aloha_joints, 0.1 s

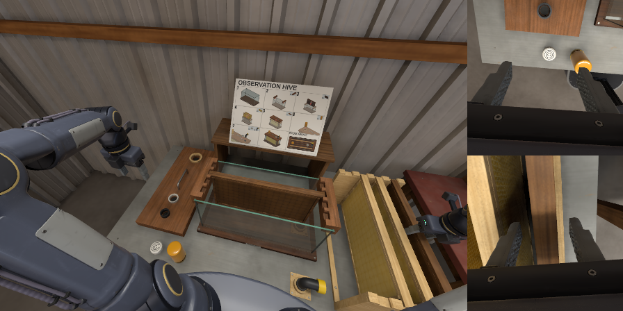R joints 43 34 -1 79 -8 45 -41, 454 -565 245, 21 0 -98, 0 -100 0, 53. L joints 45 6 19 96 -21 70 -21, 360 449 403, 0 1 -100, 0 -100 -1, 74. Torso joints 574. Base. Camera 52 18 891, 69 16 -70, 23 -97 0
[0.794, 0.108, 0.324, 1.671, -0.372, 1.222, -0.374, 0.67, 0.750, 0.588, -0.013, 1.380, -0.134, 0.779, -0.720, 0.48, 0.574, 0.000, 0.000, 0.000]

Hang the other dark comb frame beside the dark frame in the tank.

[0.794, 0.108, 0.324, 1.671, -0.372, 1.222, -0.374, 0.67, 0.749, 0.587, -0.014, 1.381, -0.134, 0.778, -0.719, 0.13, 0.574, 0.000, 0.000, 0.000]
